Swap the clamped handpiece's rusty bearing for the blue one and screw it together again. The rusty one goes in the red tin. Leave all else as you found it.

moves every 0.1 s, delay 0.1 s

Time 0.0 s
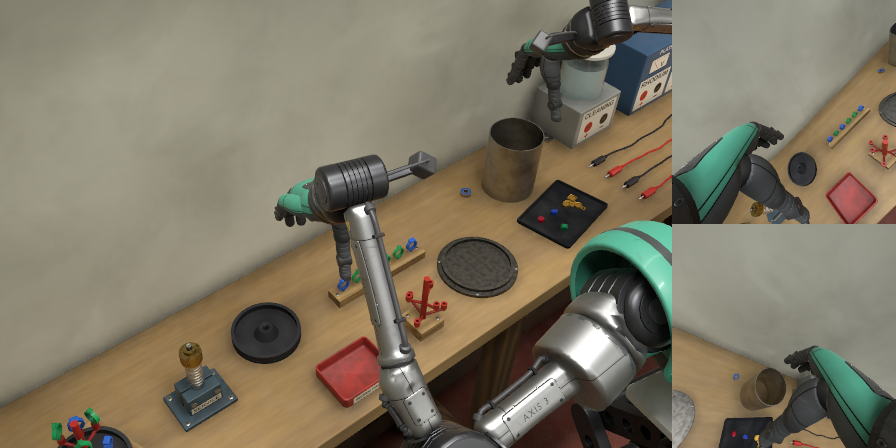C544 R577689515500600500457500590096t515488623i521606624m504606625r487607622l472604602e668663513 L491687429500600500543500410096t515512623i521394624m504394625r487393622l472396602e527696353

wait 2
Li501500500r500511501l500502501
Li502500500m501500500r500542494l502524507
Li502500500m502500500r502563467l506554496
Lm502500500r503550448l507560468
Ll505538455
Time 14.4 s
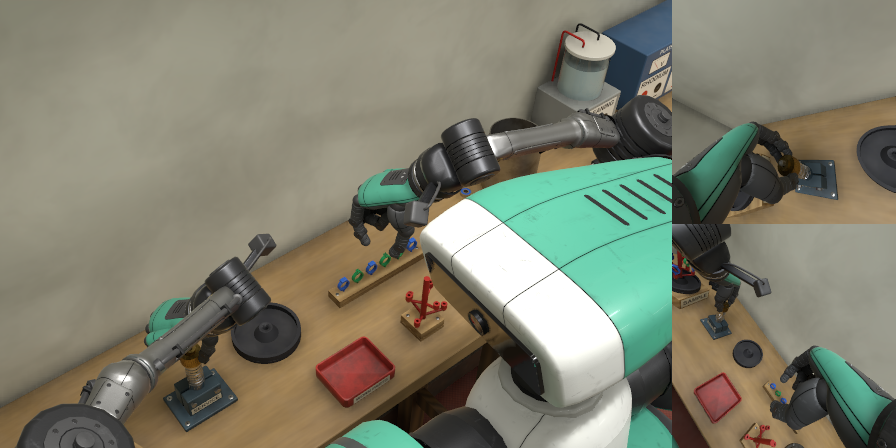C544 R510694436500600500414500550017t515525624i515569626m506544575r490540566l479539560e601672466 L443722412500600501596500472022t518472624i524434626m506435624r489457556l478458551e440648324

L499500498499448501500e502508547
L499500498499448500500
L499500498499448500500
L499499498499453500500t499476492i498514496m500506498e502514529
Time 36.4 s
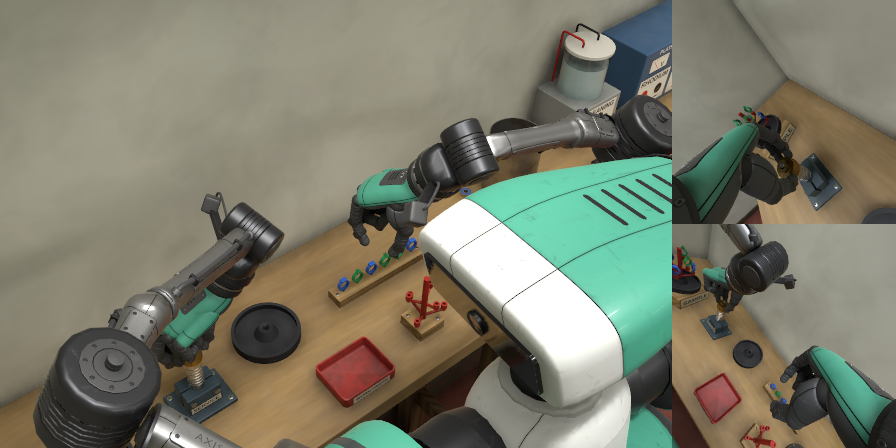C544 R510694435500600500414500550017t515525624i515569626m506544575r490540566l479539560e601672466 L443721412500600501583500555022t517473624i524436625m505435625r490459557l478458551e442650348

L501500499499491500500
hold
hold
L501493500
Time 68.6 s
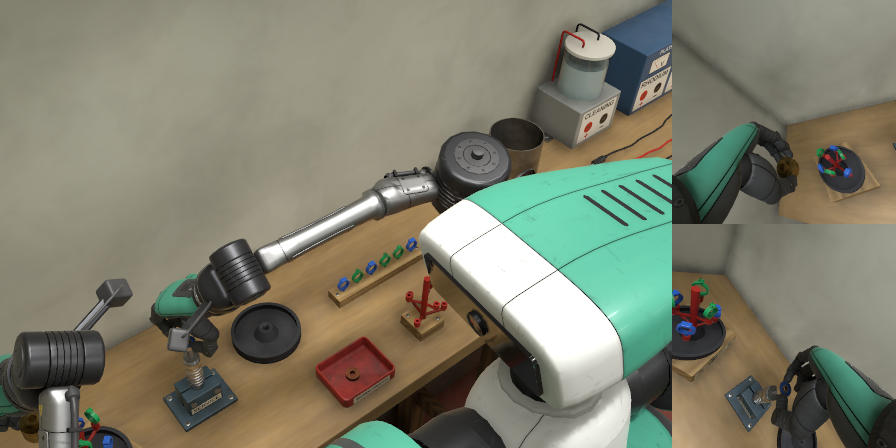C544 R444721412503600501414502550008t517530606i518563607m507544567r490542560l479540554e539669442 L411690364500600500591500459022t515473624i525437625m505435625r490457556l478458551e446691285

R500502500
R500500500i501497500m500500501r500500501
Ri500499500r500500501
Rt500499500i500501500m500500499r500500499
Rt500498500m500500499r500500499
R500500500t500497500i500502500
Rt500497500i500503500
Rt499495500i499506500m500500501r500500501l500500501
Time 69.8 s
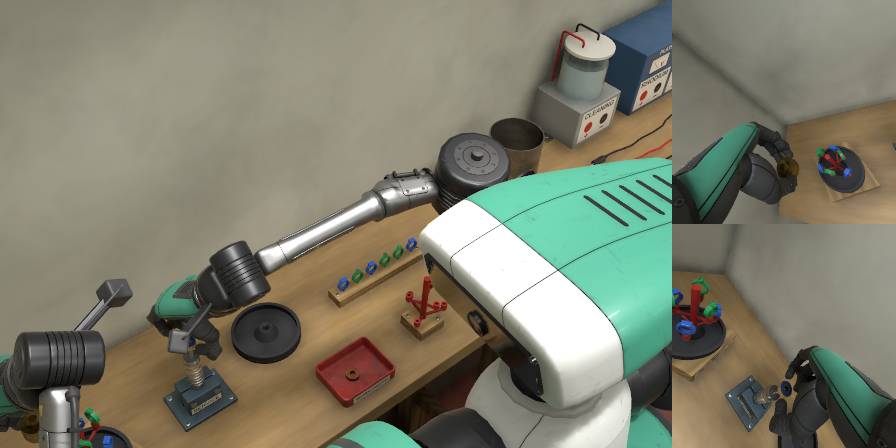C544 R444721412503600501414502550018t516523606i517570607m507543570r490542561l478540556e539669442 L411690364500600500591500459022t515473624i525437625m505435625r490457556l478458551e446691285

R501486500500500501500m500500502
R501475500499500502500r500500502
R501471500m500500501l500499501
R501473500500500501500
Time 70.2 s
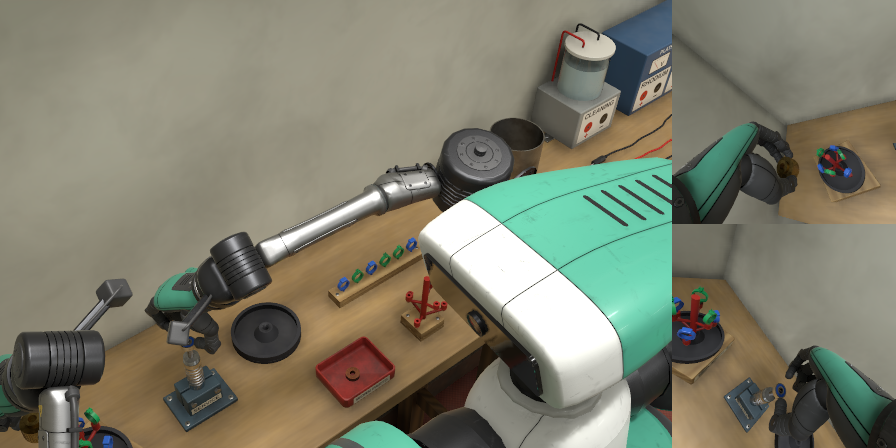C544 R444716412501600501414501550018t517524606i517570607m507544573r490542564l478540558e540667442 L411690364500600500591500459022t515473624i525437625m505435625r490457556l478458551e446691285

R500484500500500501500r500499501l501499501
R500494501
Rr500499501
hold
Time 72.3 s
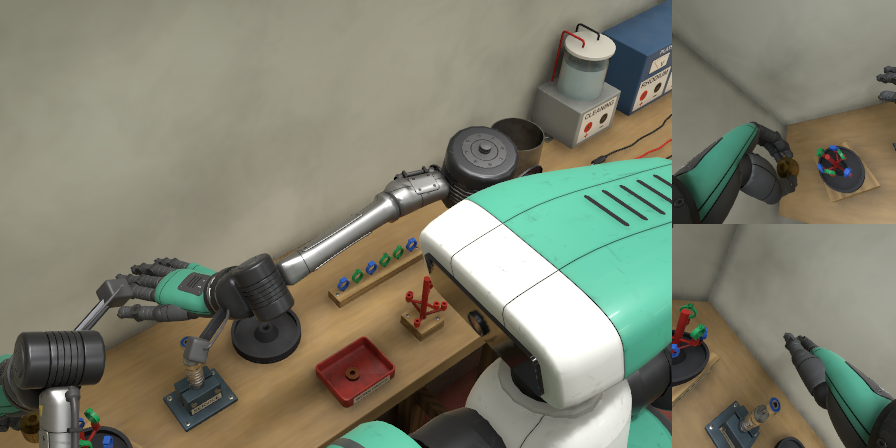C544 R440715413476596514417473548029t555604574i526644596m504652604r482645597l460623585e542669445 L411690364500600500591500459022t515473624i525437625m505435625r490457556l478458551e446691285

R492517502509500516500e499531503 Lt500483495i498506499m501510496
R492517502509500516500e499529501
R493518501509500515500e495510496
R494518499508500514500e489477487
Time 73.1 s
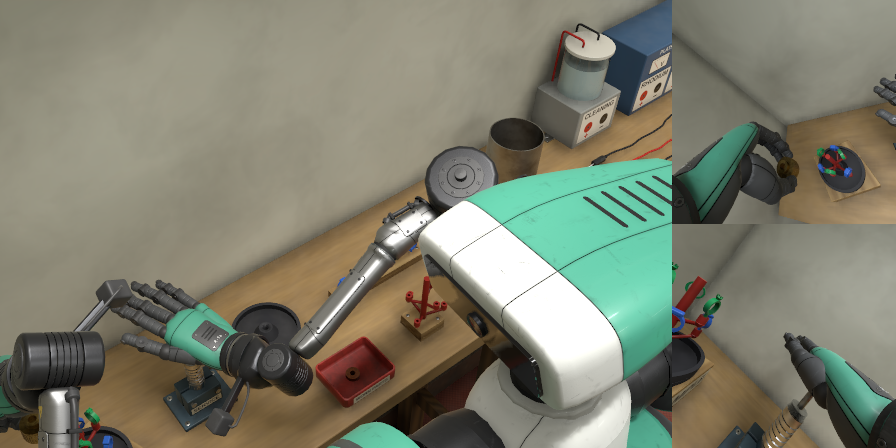C544 R433731415447579531432438539028t555604574i526644596m504651605r482645597l460623585e537673440 L411690364500600500591500459023t514473624i524437626m506435625r490457556l478458551e446691285

R501509501e497499496
R501507499e497499496
R500507499e497500496
R500508499e497500496
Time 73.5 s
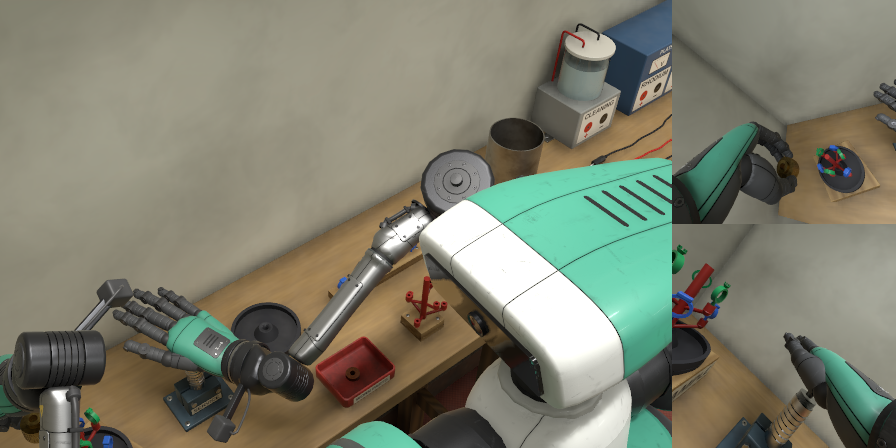C544 R434734416447579531432438540028t555604574i526644596m504651605r482645597l460623585e536672438 L411690364500600500591500459023t514473624i524437626m506435625r490457556l478458551e446691285

R500511499e497501496
R500514500e496504496
R500516500e496505496 Lt502483495
R500518500e496507496
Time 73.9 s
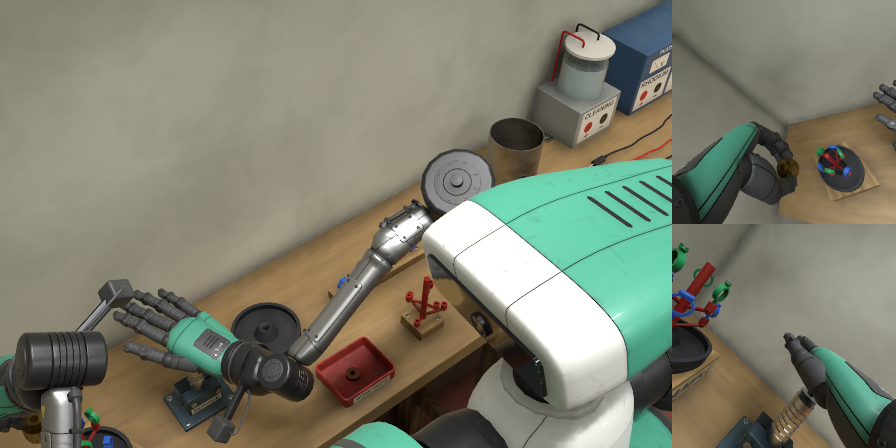C544 R434735415447579531432439540028t555604574i526644596m504651605r482645597l460623585e535671437 L411690364500600500591500459023t514473624i524437626m506435625r490457556l478458551e446691285

Re496507496
hold
hold
hold
R499500500e502509505
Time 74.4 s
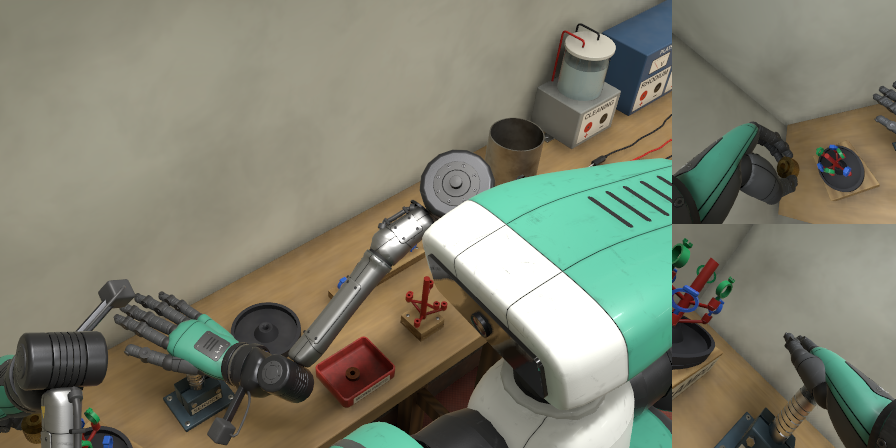C544 R434736415448580531431440540028t555604574i526644596m504651605r482645597l460623585e535670436 L411690364500600500591500459023t515473624i524437626m506435625r490457556l478458551e446691285

R500488500e507508511
R501478501499500498500e510502513
R505473500495500492500e512498514
R509473498492500488500e513501515
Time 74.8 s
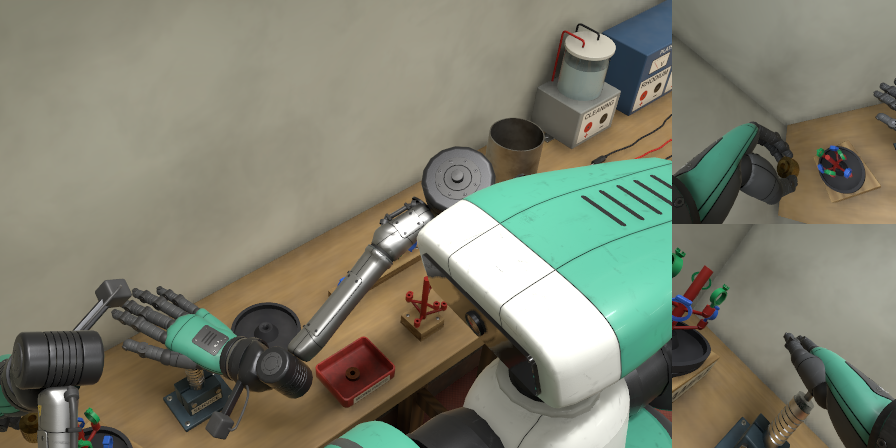C544 R434732415450581530430442541028t555604574i526644596m504651605r482645597l460623585e537672440 L410691364500600500591500459023t515473624i524437626m506435625r490457556l478458551e446691285

R510476497491500485500e510505512
R509477499491500484500e507508509
R509479499491500483500e503504504
R509479499490500483500
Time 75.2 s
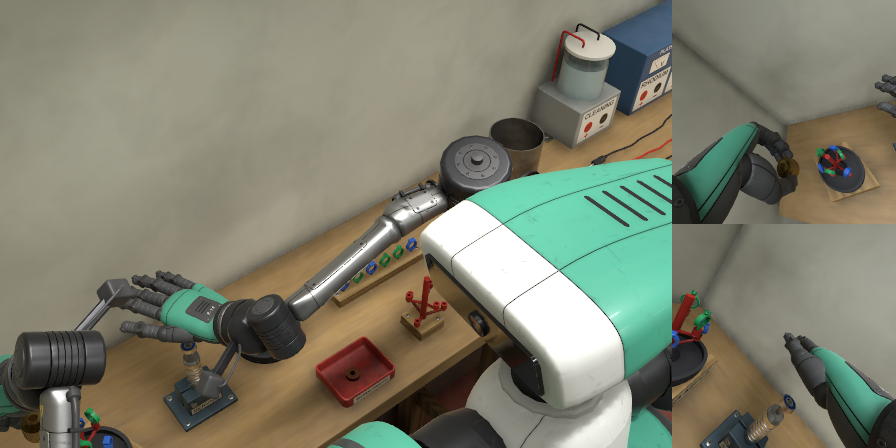C544 R438722414468593519420463547028t555604574i526644596m504651605r482645597l460623585e542673445 L411690364500600500591500459023t515473624i524437626m506435625r490457556l478458551e446691285

R509478497490500484500
R509478497491500484500e497483493
R508480497492499485500e496485492
R505488498494499491500e497492495
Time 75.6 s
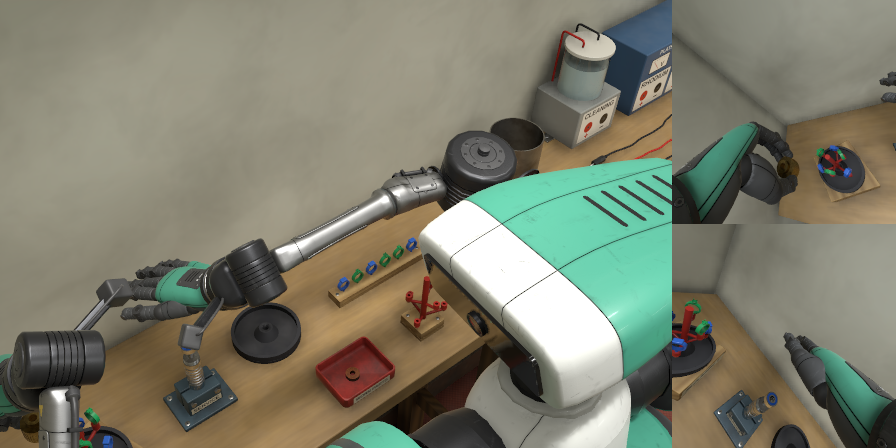C544 R443713413492600505414490550028t555604574i526644596m504651605r482645597l460623585e541669444 L411690364500600500591500459023t515473624i524437626m506435625r490457556l478458551e446691285

hold
R501500500
hold
Ri500499501m500501498
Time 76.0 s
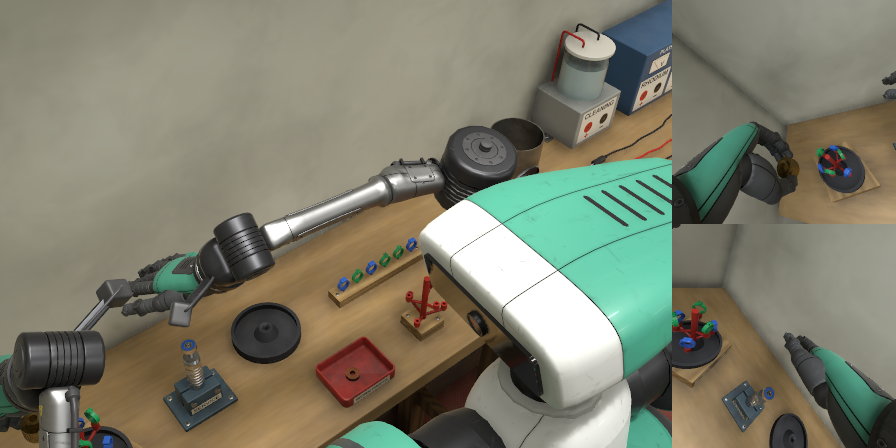C544 R445710412500600500413500550028t555604574i526644596m504651605r482645597l460623585e541667443 L411690364500600500591500459023t515473624i524437626m506435625r490457556l478458551e446691285

Rt511492505i498495506m500495504r500499502
Rt523467521i494484516m499454521r501480515l501493507
Rt514438538i491475520m500411503r504427519l506457520
Rt479416544i491469520m502407464r507402484l515424501
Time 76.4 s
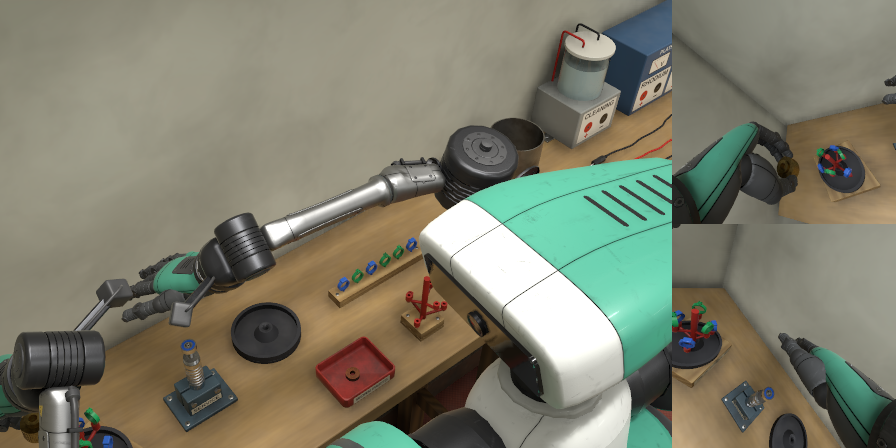C544 R445710412500600500413500550028t567594581i524638604m504637618r483640603l460622587e541667443 L411690364500600500591500459023t515473624i524437626m506435625r490457556l478458551e446691285

Rt442415529i495477512m503445447r506426454l516430471
Rt446444511m502484468r504470452l505462459
Rt468471499r501495476l506491475
Rt488490497m500500496l504499490
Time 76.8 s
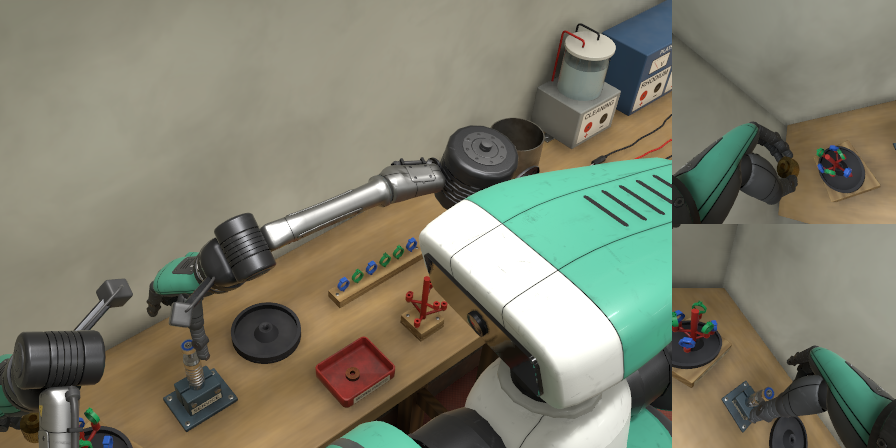C544 R445710412500600500413500550062t527498626i515605624m506544578r490541574l475539571e541667443 L411690364500600500591500459023t515473624i524437626m506435625r490457556l478458551e446691285

Rm500500496l502500495
Rt498503501i500497501
R500501500t499509501i500492500
R500502500t500515501i500488500
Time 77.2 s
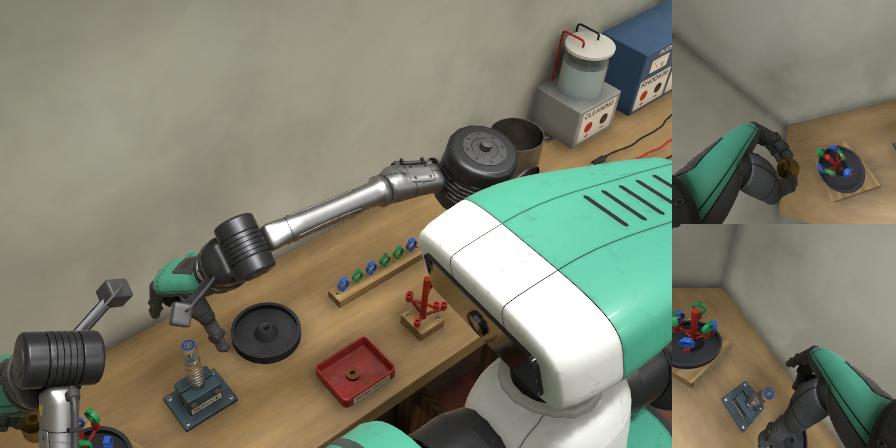C544 R445710412500600500413500550069t515489623i515602625m506544574r490540566l479539560e541667443 L411690364500600500591500459023t515473624i524437626m506435625r490457556l478458551e446691285

R500503500t500513498i500490496
R501503500t500510494i500489489
R501503500t500510487i501488483
R500502500t501510485i501490487
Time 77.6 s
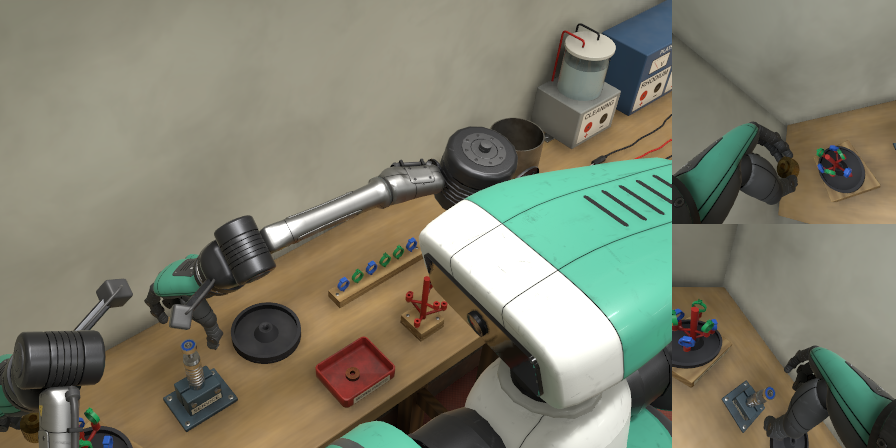C544 R445711412500600500413500550044t515506622i516586621m506544574r490540566l479539560e541668443 L411690364500600500591500459023t515473624i524437626m506435625r490457556l478458551e446691285

R500502500t501510488i501490493
R500502500t501512494i501490499
R501503500t501510498i501489500
R501503500t501511499i501490500
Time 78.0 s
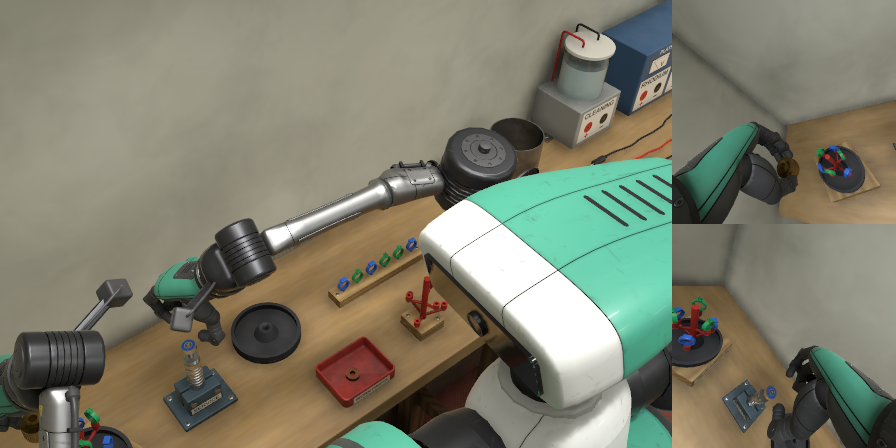C544 R445712412500600500413500550023t517519607i517571608m506544574r490540566l479539560e541668443 L411690364500600500591500459023t515473624i524437626m506435625r490457556l478458551e446691285

R500502500i500494500
R500502500i500496500
R500502500t500502500i500499499
R500503500t500497499i501496498m500500499r500500499l500500499
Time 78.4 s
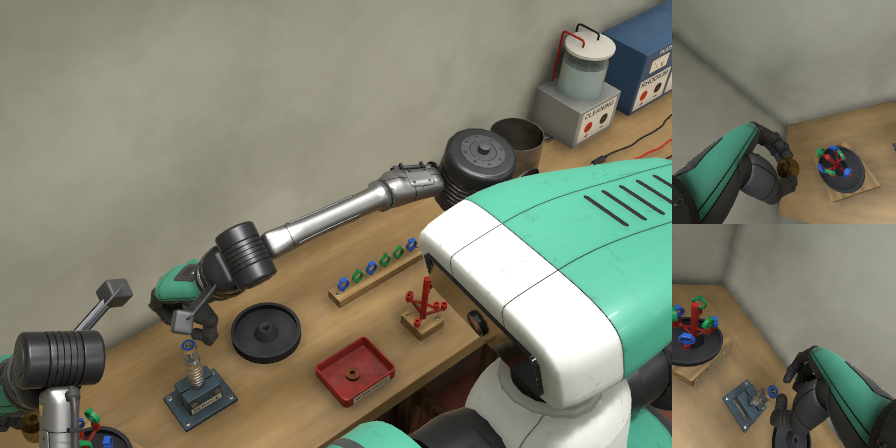C544 R445714412500600500413500550008t518530606i518562608m506543574r490540566l479539560e541669443 L411690364500600500591500459023t515473624i524437626m506435625r490457556l478458551e446691285

R500503500t500498500i500499500m500500501r500501500l501500500 Lt500483495m499509497
R501503500t500501500m500500501l501500500
R501502500t500503500i500499500m500500499r500500499l500500499
R500502500t500501500i500501500m500501500r500499500l499500500
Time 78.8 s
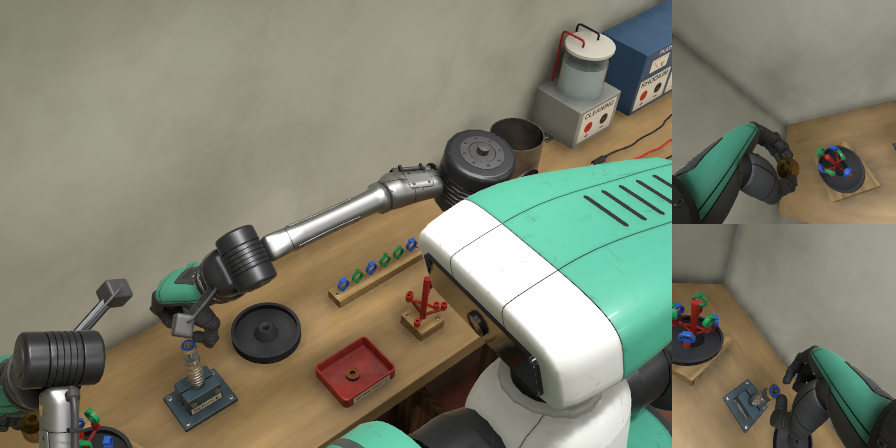C544 R445715412500600500413500550008t518529606i518561608m506543574r490541566l479539560e541669443 L411690364500600500591500459022t515473624i524436626m505434625r490457556l478458551e446691285

R500503500t500501500i500500499l500499500
R500503500t500502500i500501500m500500501r500500501l500500501
R500502500
R500502500t500501500
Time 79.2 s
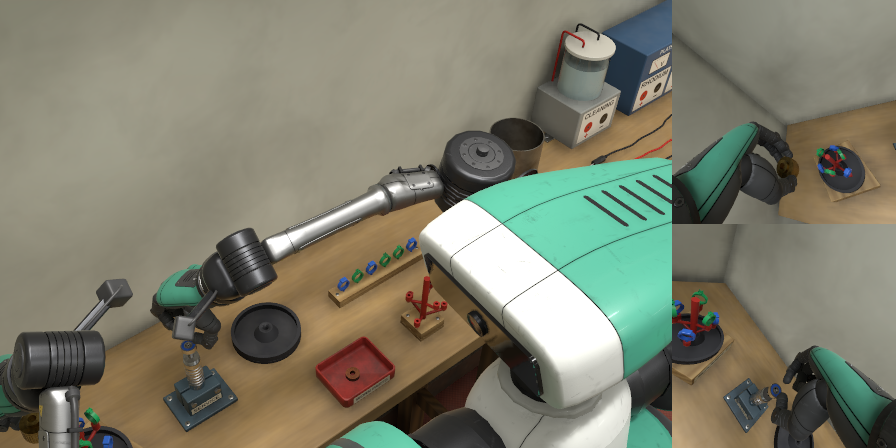C544 R445716412500600500413500550006t518532606i518561607m506544574r490540566l478539560e541670444 L411690364500600500591500459022t515473624i524436626m505434625r490457556l478458551e446691285

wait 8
R501500500
hold
R501499500
hold
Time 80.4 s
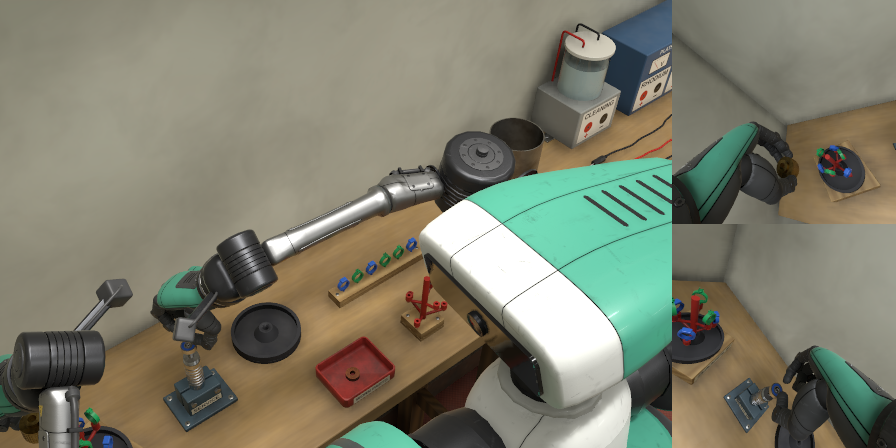C544 R445717412500600500413500550005t518533606i518561608m506544574r490540566l478539560e541670444 L411690364500600500591500459022t515473624i524436626m505434625r490457556l478458551e446691285

hold
hold
R500505500
R500510499
R500512499
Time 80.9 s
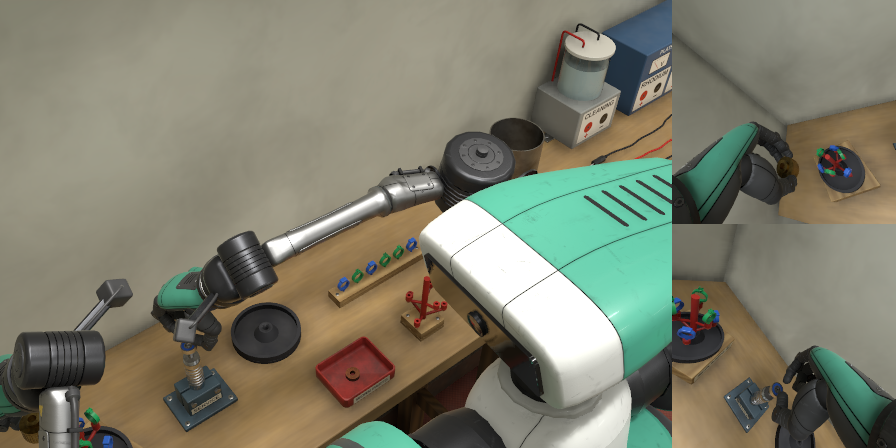C544 R445718412500600500413500550005t518533606i518561608m506544574r490540566l478539560e541670444 L411690364500600500591500459022t515473624i524436626m505434625r490457556l478458551e446691285

R500510500
R501508500
R501509500
R501511500500500499500
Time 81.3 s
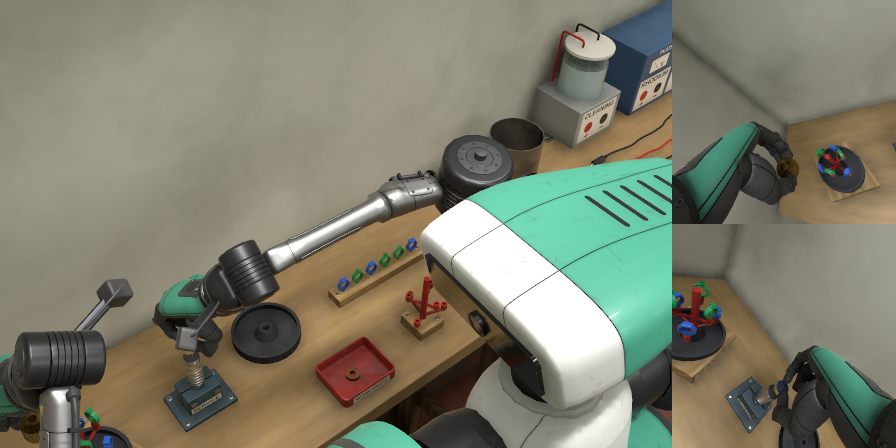C544 R445721412499600500413499550004t518533605i518561607m506544574r490540566l478539560e541672444 L411690364500600500591500459022t515473624i524436626m505434625r490457556l478458551e446691285

R500513500t500500501l501500499
R500515500t500503500i500497500m500500498r500500498l501500498
R500516500t501507499i501493499m500500497r500500497l501500497
R500518500t501509498i501491497m500500497r500500497
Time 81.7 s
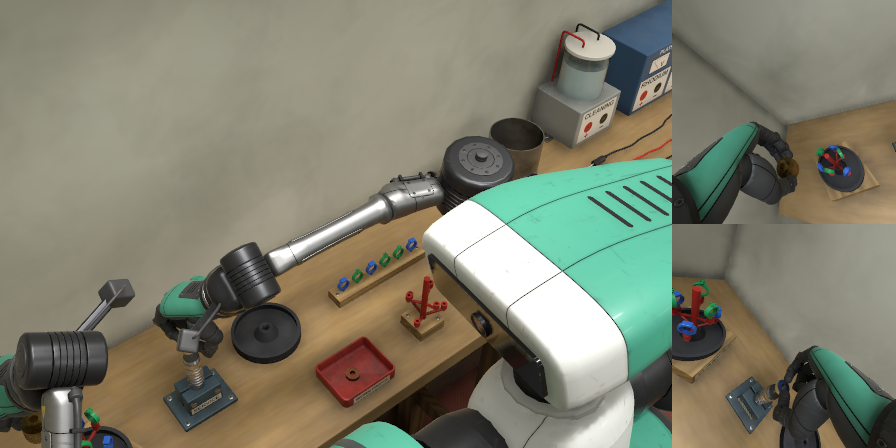C544 R445722412498600500413499550002t517535602i519560605m506544573r490540565l479539559e541672444 L411690364500600500591501459022t515473624i524436626m505434625r490457556l478458551e446691285

R500519501t502508500i501493499m500500497r500500497l501500497
R500521501t501503502i500497501m500500497r500500497
R502521499t500495506i499501504m500500497r500500497l500500498
R502521499t500494507i499503505m500500497r500501498l500501498
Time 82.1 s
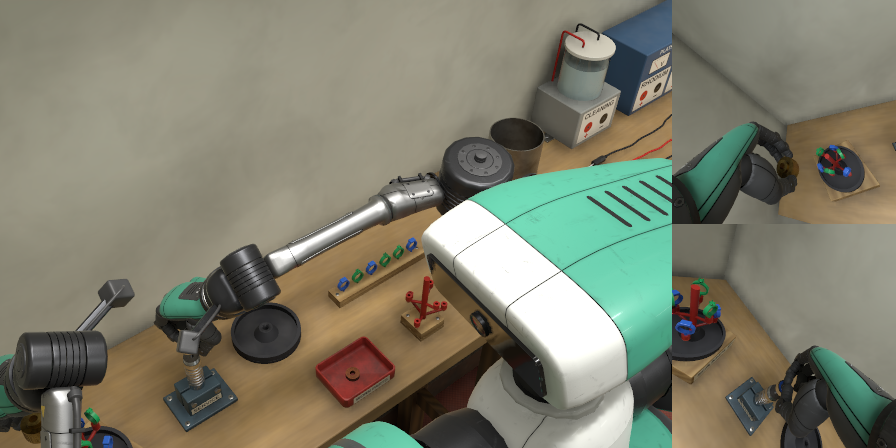C544 R444722412498600500413498550000t518542598i519556602m506544569r490540561l479539555e541673444 L411690364500600500591500459022t515473624i524436626m505434625r490457556l478458551e446691285

Rt500493507
Rm500501498l500501499
Rr499501499l500501499
R502520499t500492508i499504506
R502512499t500491508m500500501r500501500l500500501
R502504499m500500502r500500501
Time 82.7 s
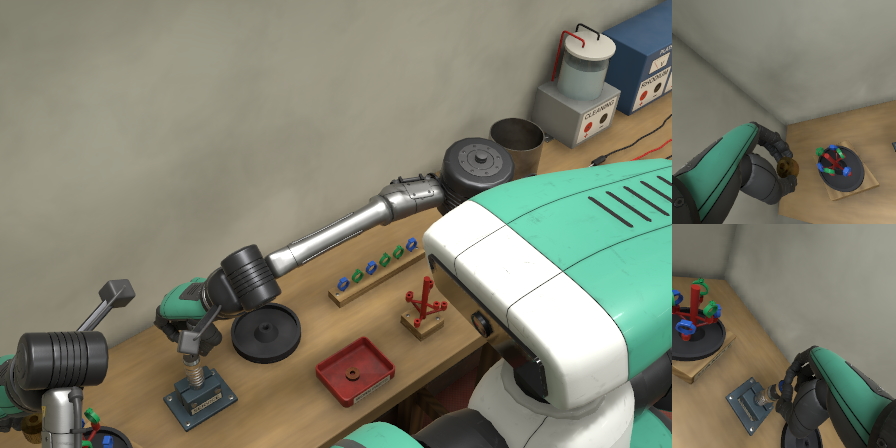C544 R444722412498600500413498550000t518543598i520557602m506545566r490541559l479541553e541673444 L411690364500600500591501459022t515473624i524436626m505434625r490457556l478458551e446691285

R501498499t500491507i499504505m500499503r500500502
R502493499t500491506i499505504m500499505r500499504l500500502
R502490500t500493504i499505502m500500506r500499505l501498504
R501488500t500496502m500500505r500499505
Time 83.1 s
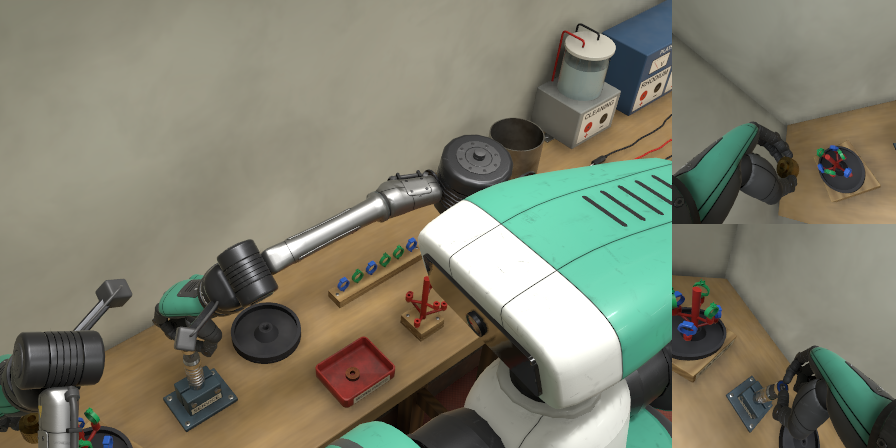C544 R445720412500600500413500550004t518534606i518561607m506543571r490540562l478541556e541672444 L411690364500600500591500459022t515473624i524436626m505434625r490457556l478458551e446691285

R501492500r500500502l501499503
Rt500499500r500500501l500500502
R500500500
hold
Lt500485496i499507498m500510496
hold
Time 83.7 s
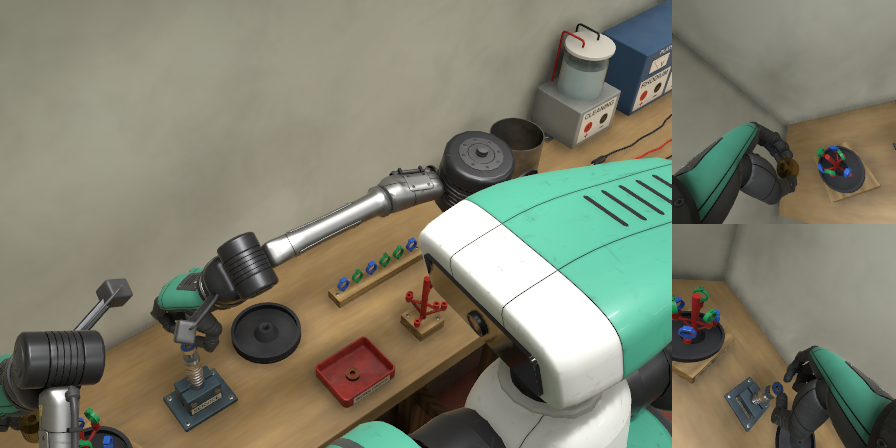C544 R445718412500600500413500550007t518531606i518563608m506543574r490540566l479539560e541670444 L411690364500600500591500459022t515473624i524436626m505434625r490457556l478458551e446691285

hold
R499505500
R498509500
R499509500
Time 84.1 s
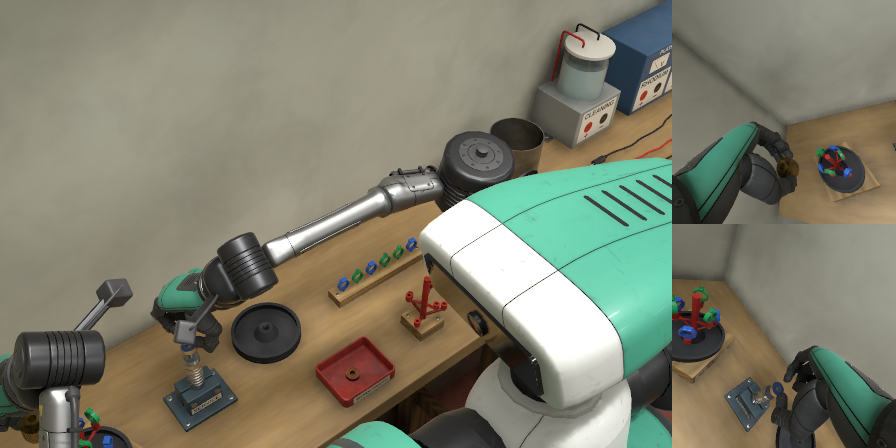C544 R445718412500600500413500550007t518531606i518563608m506543574r490540566l479539560e541670444 L411690364500600500591500459022t514473624i524437626m505434625r490457556l478458551e446691285

R500507500
R500507500
R500507500
R500508500
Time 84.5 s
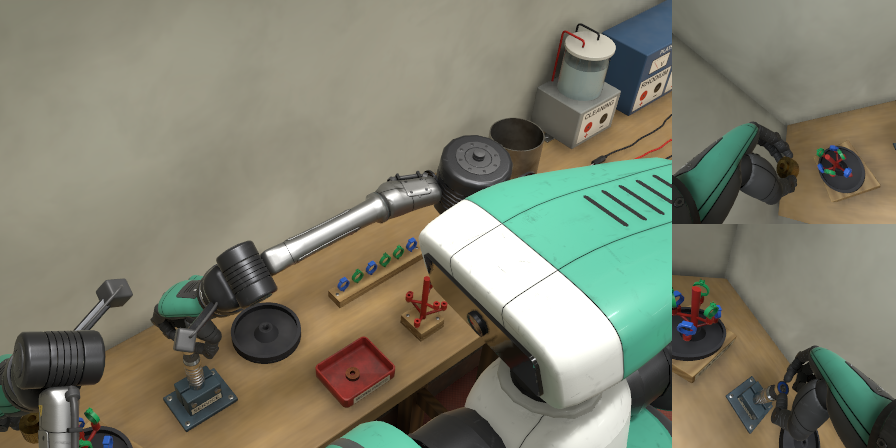C544 R444721412500600500413500550007t518531606i518563607m506543574r490540566l479539560e540672443 L411690364500600500591500459022t514473624i524437626m505434625r490457556l478458551e446691285

R500510500
R500511500t500502499
R500512500t500506498i500497501m500500498r500501498l500500498
R500514500m500500497r500500497
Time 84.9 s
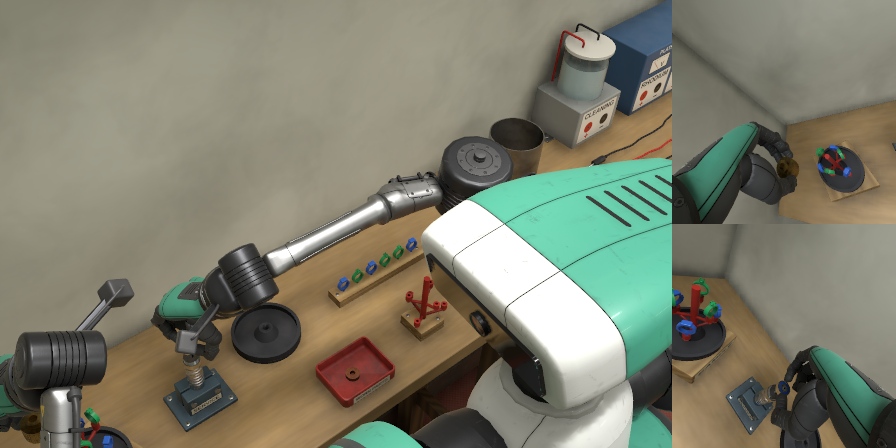C544 R444722412499600500413499550008t518530607i518563605m506543574r490540566l479539560e540672444 L411690364500600500591500459022t514473624i524437626m505434625r490457556l478458551e446691285

R501515500t500507498i500497502m500500497r500500497l501500497
R501516500i500497502m500500497r500500497
R501517500t501508498i500497503m500500497r500500497l501501498
Rt501508497i500496503m500500497l500501498
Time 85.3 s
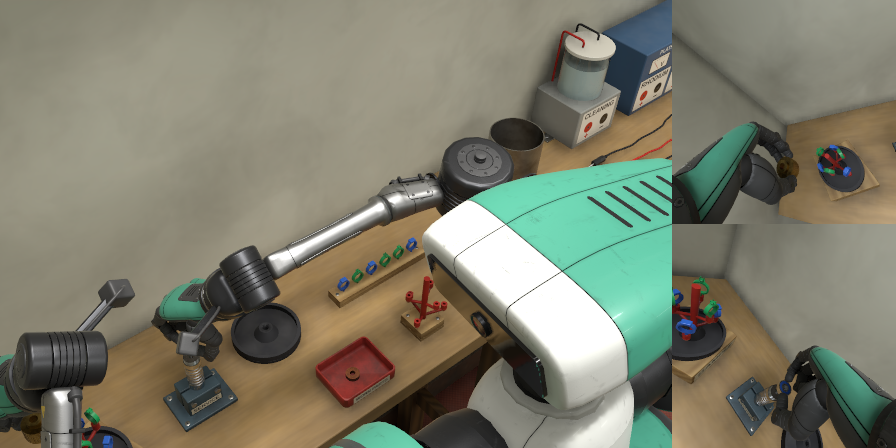C544 R444723412498600500413498550007t517531606i519562602m507544571r490540563l479539557e540673444 L411690364500600500591501459022t514473624i524437626m505434625r490457556l478458551e446691285

Rm500500497r500501498 Lt501484496
Rl500501498
hold
R500515500
R501507500
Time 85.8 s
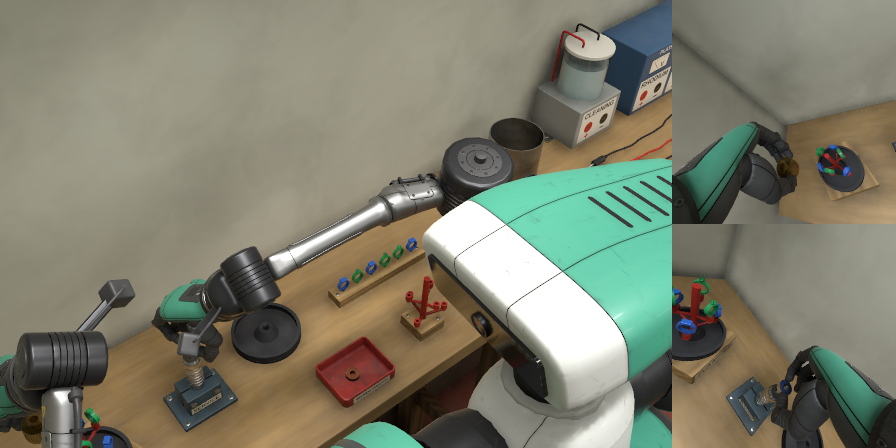C544 R444723412498600500413498550006t518531605i519562602m507544567r490541560l479541554e541673444 L411690364500600500591501459022t514473624i524437626m505434625r490457556l478458551e446691285

R501499500
R501494500
R501490500501500500500t501509496i500496501
R501488500503500504500t501511495i501496500
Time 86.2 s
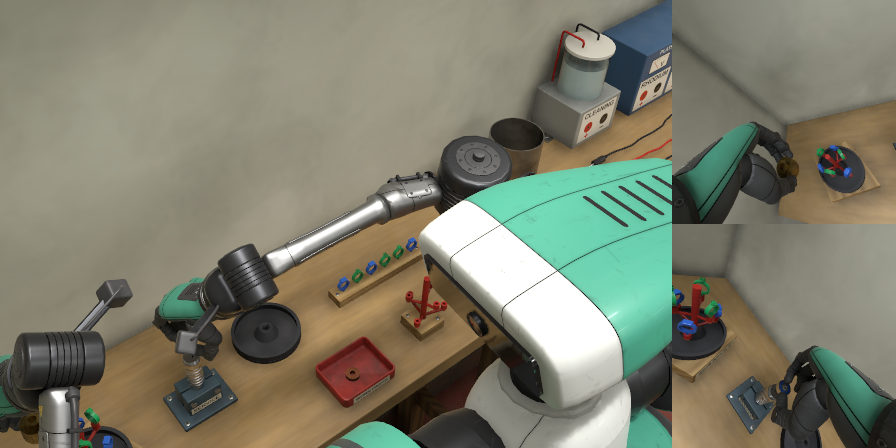C544 R444722412500600500413500550004t518532607i519559604m507544567r490541560l479541554e541672444 L411690364500600500591500459022t514473624i524437626m505434625r490457556l478458551e446691285

R500486500505500508500t501512493i501495499r499501499
R500487500503500507500t499501498i499504504m500498505r500498504l501497504
R500496500i498506504m500500506
R500501500500500500500m500501506
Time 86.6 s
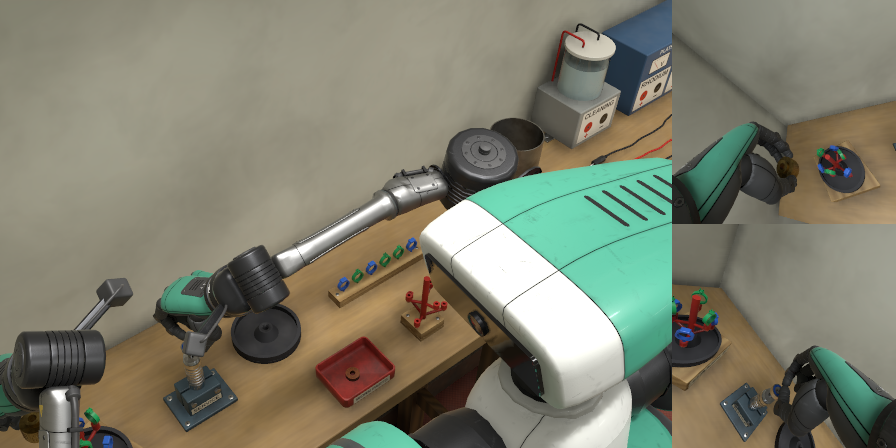C544 R444718412491600505414490550000t518540603i519556605m507543568r490541560l479540555e542670445 L411690364500600500591501459022t514473624i524437626m505434625r490457556l478458551e446691285

Rr500500502l500500502
hold
Rr500501501
Rr500501501l500501501
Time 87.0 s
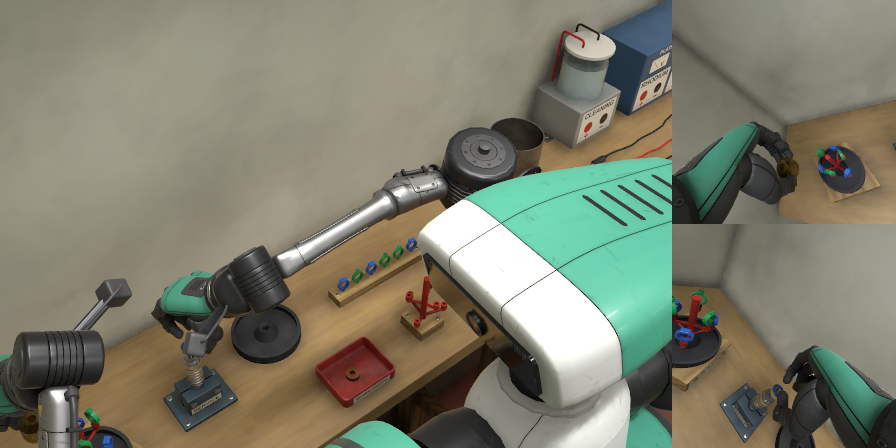C544 R444718412491599505414490550004t517534606i518561608m507544574r490539565l479538558e542670445 L411690364500600500591500459022t514473624i524437626m505434625r490457556l478458551e446691285

hold
R500500500
Lt502484495i498508497
hold
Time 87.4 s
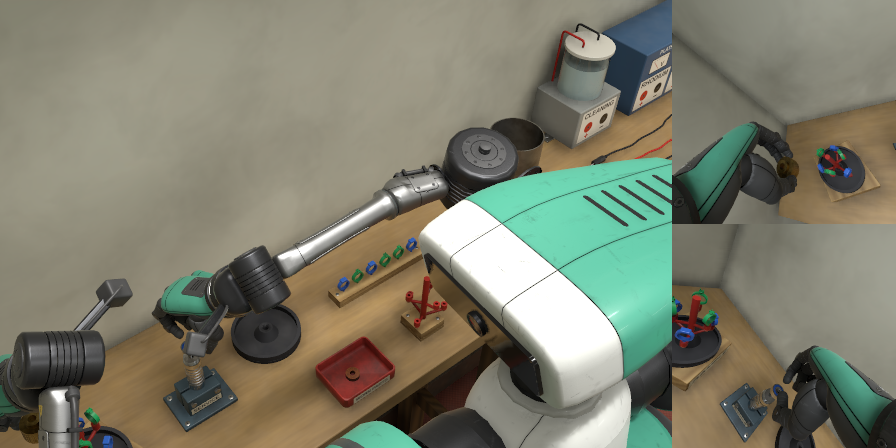C544 R444718412491600505414490550004t517533607i518561608m507544574r490540565l479539559e542670445 L411690364500600500591500459022t514473624i524437626m505434625r490457556l478458551e446691285

Rr500500501
R500502500
R499506500
R499507500
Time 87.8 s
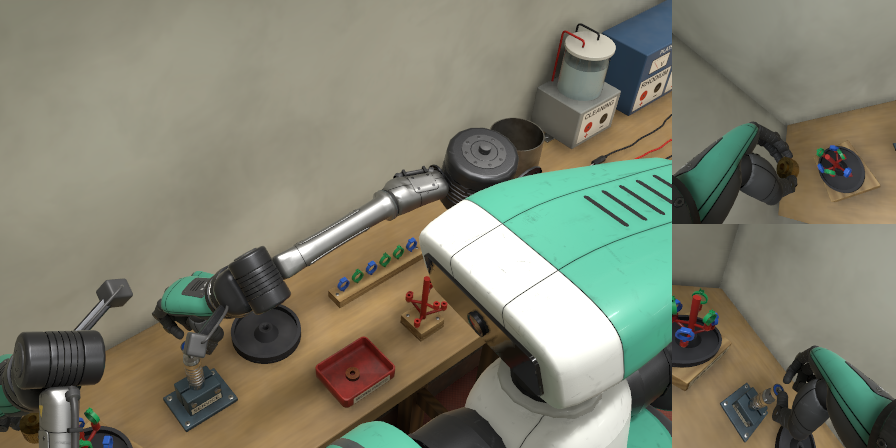C544 R444719412491600505414490550004t517533607i518561608m507544574r490540566l479539559e542670445 L411690364500600500591500459022t515473624i524437625m505435625r490457556l478458551e446691285

R499506500
R500506500
R500506500
R500508501
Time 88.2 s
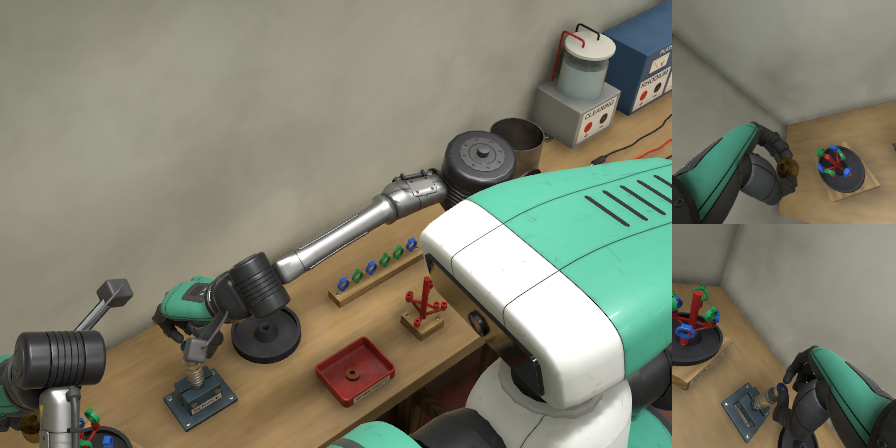C544 R444721412491599505414490550003t517534605i518561608m507544574r490540566l479539559e542671445 L411690364500600500591500459022t515473624i524437625m505435625r490457556l478458551e446691285

R499509501t501498502e499510501
R499509501e500511502
Rt501498503
Rt501498504
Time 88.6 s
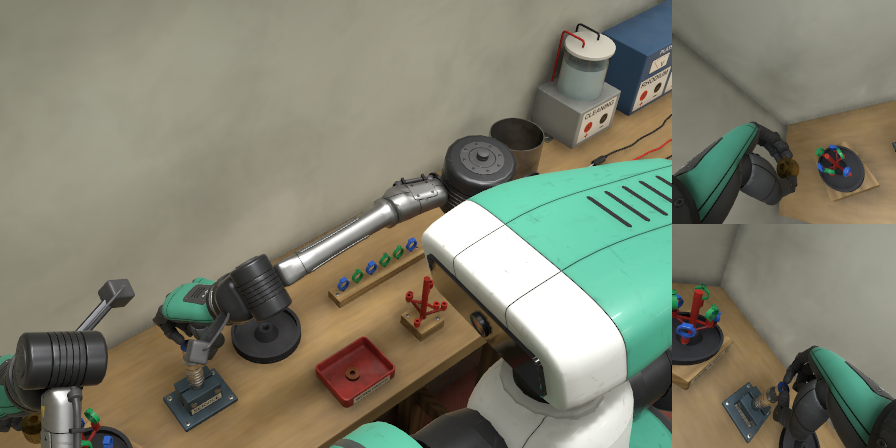C544 R444721412491599505414489549003t517534604i518561607m507544574r490540566l479539559e542673445 L411690364500600500591500459022t515473624i524437625m505435625r490457556l478458551e446691285

Rt501497504
Rt502497505
hold
Rt502497505
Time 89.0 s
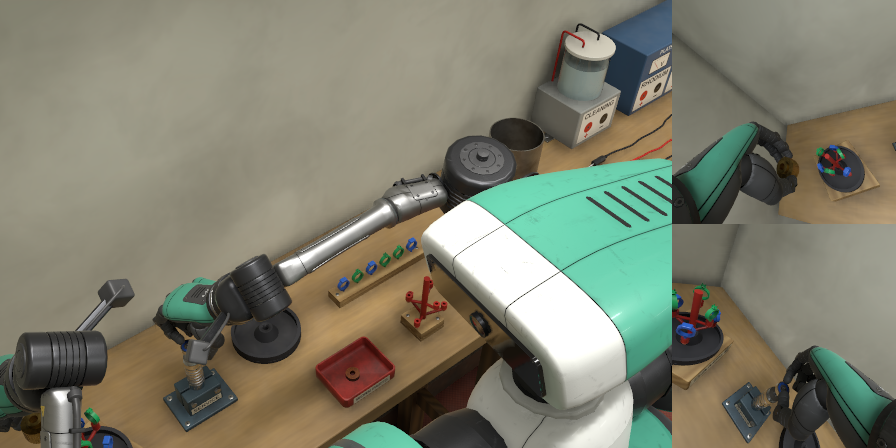C544 R444721412491599505414489549003t517534605i518561607m507544574r490540566l479539559e542673445 L411690364500600500591500459022t515473624i524437625m505435625r490457556l478458551e446691285

Ri500500501 Li499507498
Rt502496504
Rt502496505
R499508501499500498500i500500502
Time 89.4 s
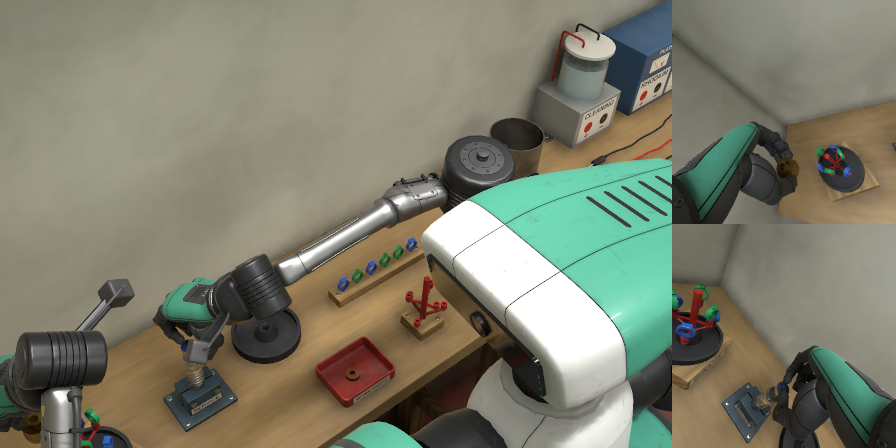C544 R444721412491599505414489549003t517534606i518561607m507544574r490540566l479539559e542673445 L411690364500600500591500459022t515473624i524437625m505435625r490457556l478458551e446691285

R499509501498500497500
R499509501498500496500
R499510501498500495500t501496504i499501502
R499511500498500495500
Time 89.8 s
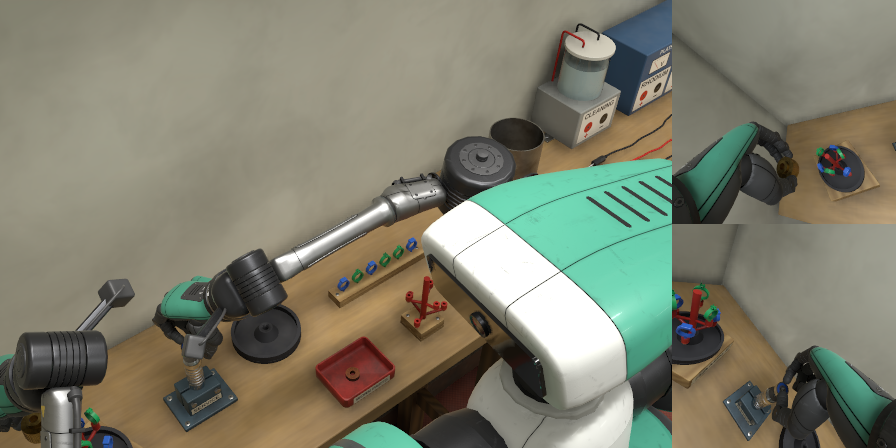C544 R444721412494600503413493550003t518533607i518560607m507544574r490540566l479539559e541673445 L411690364500600500591500459022t515473624i524437625m505435625r490457556l478458551e446691285

R500512500i499502502
R500513500 Lt500484496m501510496
R500515500
R500516501i499503503
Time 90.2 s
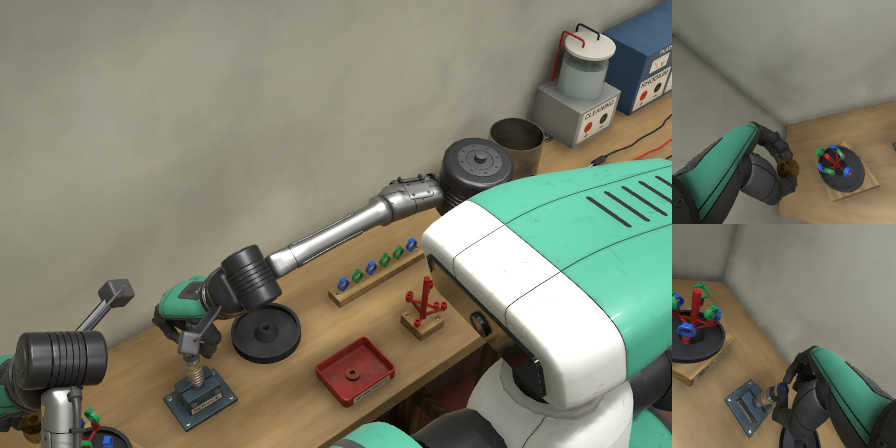C544 R444721412496600501413496550003t518533606i518560607m507544574r490540566l479539559e541673444 L411690364500600500591501459023t515474624i524437625m506435625r490457556l478458551e446691285

R500518501
hold
Ri499503504
hold
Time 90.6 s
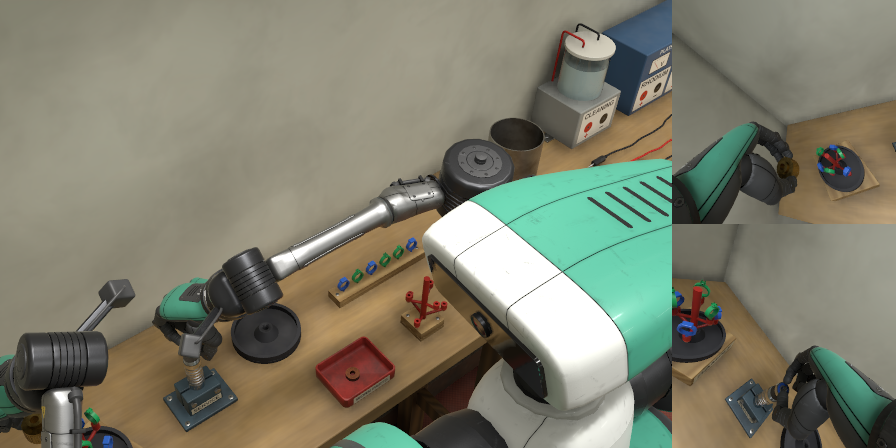C544 R444722412496600501413496550003t518533606i518560606m507544574r490540566l479539559e541674444 L411690364500600500591501459023t514474624i524437625m506435625r490457556l478458551e446691285

Rt501495504
Ri498504505
R500515501499500497500
R500515501498500495500
R500515501498500494500t501496504i498505505
